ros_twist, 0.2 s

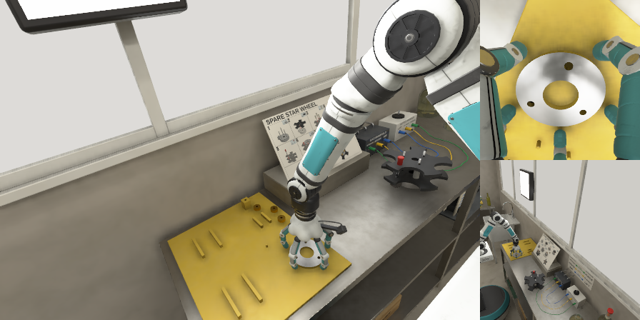R 487 58 848, 0 0 -100, 38 93 0, 120, tips 0 -68 147, 64 -21 147, 40 55 146, -40 55 147, -64 -21 147. Base. Camera 105 424 1489, 78 -39 -48, -52 -84 -16

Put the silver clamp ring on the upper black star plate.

twist: {linear: {x: -0.001, y: 0.001, z: -0.012}, angular: {x: 0.00, y: 0.00, z: 0.00}}
gripper: {position: 0.120}
thumb: {thumb_x: 0.000, thumb_y: 0.008, thumb_z: 0.000}
index: {index_x: 0.000, index_y: 0.000, index_z: 0.000}
middle: {middle_x: 0.000, middle_y: 0.000, middle_z: 0.000}
ring: {ring_x: 0.000, ring_y: 0.000, ring_z: 0.000}
little: {little_x: 0.000, little_y: 0.000, little_z: 0.000}
cmd_vel: {linear: {x: 0.000, y: 0.000}, angular: {z: 0.00}}
